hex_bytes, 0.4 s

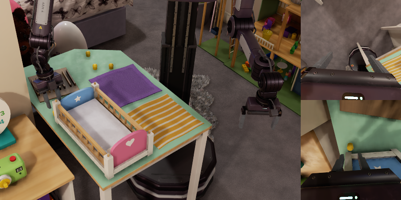R -363 1156 1284, 19 95 -23, 77 0 64, 41. L 437 1055 1079, -1 100 0, -100 -1 1, 110. Base. Camera 1964, 2 66 75, 100 -4 0

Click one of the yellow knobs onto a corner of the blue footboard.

8267FA884800800800A1A800800800800800800000800800800
